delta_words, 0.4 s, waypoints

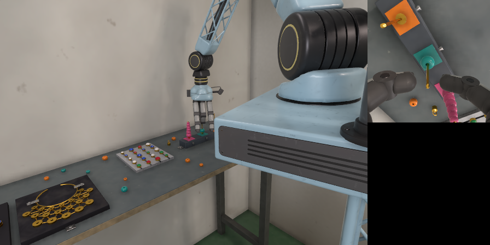R 59 360 1095, -3 100 0, 5 0 -100, 29, tips 0 -28 158, 30 110 168, 0 24 161, -30 110 168. Base. Camera 457, -2 31 95, 100 7 0

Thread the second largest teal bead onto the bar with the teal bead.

R left 44 up 44 near 61 ccw 3 open 4t500498500i500514489m500503499r500513490 B500500500
